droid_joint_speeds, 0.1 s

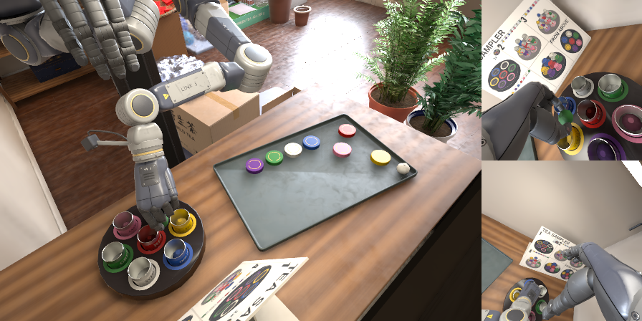R joints -41 102 29 68 -59 -116 -14, 532 -70 469, 0 0 -100, 100 0 0, 96, tips 15 -12 123, 21 106 124, 4 106 125, -13 107 122, -28 104 102. L joints -2 71 -77 76 36 -76 59, 539 -120 103, 3 -1 -100, -95 30 -3, 14, tips 15 -27 124, 15 -67 125, 6 -45 63, -10 -43 56, -22 -42 51. Torso joints 565. Base. Camera 934 -98 624, -62 29 -73, 49 87 -8

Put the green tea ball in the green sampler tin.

[-0.02, -0.07, 0.00, 0.09, 0.00, 0.01, -0.02, 0.00, 0.000, 0.000, 0.000, 0.000, 0.000, 0.000, 0.000, 0.000, 0.000, 0.000, 0.000, 0.000, 0.000, 0.000, 0.000, -0.68, 0.08, 0.08, -0.72, 0.06, 0.34, -0.21, 1.00, 0.000, 0.000, 0.000, 0.000, 0.000, 0.000, 0.000, 0.000, 0.000, 0.000, 0.000, 0.000, 0.000, 0.000, 0.000, 0.024, 0.000, 0.000, 0.00]
